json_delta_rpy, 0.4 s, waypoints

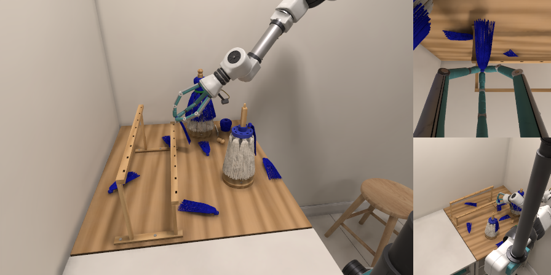R 553 -633 159, 73 -20 -66, 54 75 38, 6, tips 0 -11 198, 9 6 199, -6 3 197. Base. Camera 760 143 518, -34 -80 -49, -92 38 1

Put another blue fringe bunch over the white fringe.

{"arm": {"position": {"x": 0.0, "y": 3.7, "z": 3.0}, "rotation": {"roll": 0.2, "pitch": 0.2, "yaw": -0.4}, "grip": 0.00, "thumb": {"thumb_x": 0.0, "thumb_y": 5.4, "thumb_z": -1.7}, "index": {"index_x": -6.0, "index_y": -8.0, "index_z": -3.0}, "middle": {"middle_x": 2.4, "middle_y": -1.4, "middle_z": -0.9}}, "base": {"forward": -0.1, "left": -0.2, "turn_left": 0.0}}
